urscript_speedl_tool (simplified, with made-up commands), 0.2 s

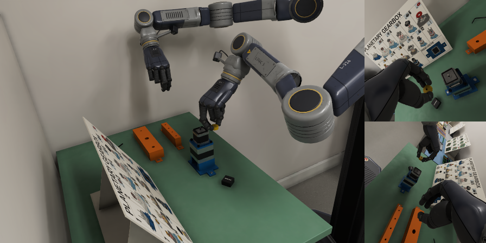R -97 370 967, 0 100 0, 36 0 -93, 14, tips 15 32 124, 23 61 126, 6 61 125, -10 40 66, -22 39 60. L 55 425 764, 1 100 0, 86 0 51, 13, tips 15 -30 125, 23 -57 125, 6 -60 125, -10 -43 56, -22 -42 51. Base. Camera 607, -4 47 88, 100 9 0

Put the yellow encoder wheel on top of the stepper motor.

right: speedl(in_tool([0.000, -0.002, 0.000, 0.00, 0.00, 0.00]), a=5)
right: rq_move(218)
right: set_thumb([0.000, 0.000, 0.000])
right: set_index([0.000, 0.000, 0.000])
right: set_middle([0.000, 0.000, 0.000])
right: set_ring([0.000, 0.000, 0.000])
right: set_little([0.000, 0.000, 0.000])
left: speedl(in_tool([0.181, -0.043, 0.011, -0.01, 0.00, 0.24]), a=5)
left: rq_move(254)
left: set_thumb([0.000, 0.000, 0.000])
left: set_index([0.000, 0.000, 0.000])
left: set_middle([0.000, 0.000, 0.000])
left: set_ring([0.000, 0.000, 0.000])
left: set_little([0.000, 0.000, 0.000])
set_base([0.000, 0.000, 0.00])
